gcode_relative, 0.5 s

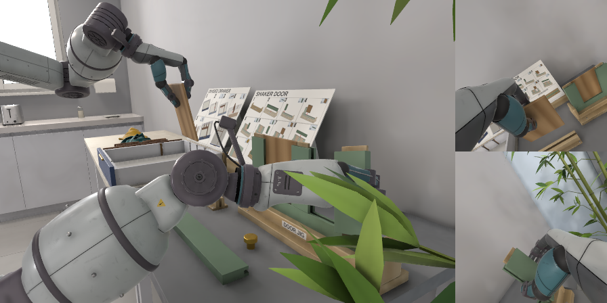R 747 -397 171, 92 16 -35, 23 -96 17, 50, tips 21 21 153, 29 92 155, 5 92 155. L 626 79 315, 26 0 -97, -97 -1 -26, 1, tips 21 -47 153, 30 -67 155, 5 -68 154. Base. Camera 347 -731 342, 45 87 -21, 88 -47 -4

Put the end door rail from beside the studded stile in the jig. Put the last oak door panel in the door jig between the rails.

T1 G91 G1 X16.5 Y-9.6 Z4.4 A10.3 B-8.7 C-10.2 S34.8
T2 G91 G1 X0.0 Y0.0 Z0.0 A0.0 B0.0 C0.0 S0.0
